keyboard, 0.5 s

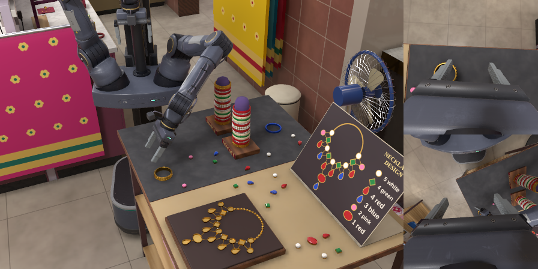R -282 690 1648, 0 100 0, 100 0 10, 110. L -217 1026 1356, -53 83 -18, -33 0 94, 87. Base. Camera 1093, -1 57 82, 100 2 0

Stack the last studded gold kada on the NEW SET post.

L> d34 r13 s25 q10
